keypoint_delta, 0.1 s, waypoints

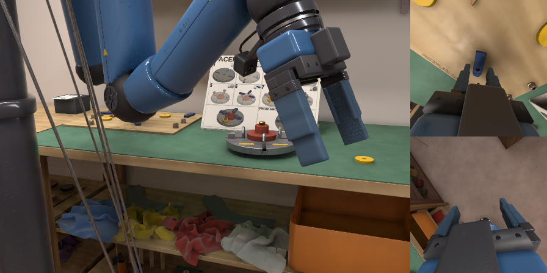R 141 113 393, 33 89 -31, -68 0 -73, 94. L -268 289 1420, 0 100 0, 96 0 28, 39. Base. Camera 337, 0 26 97, 100 1 0

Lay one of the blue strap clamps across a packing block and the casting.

R499500500 L500513500500499501500500499 B500500500
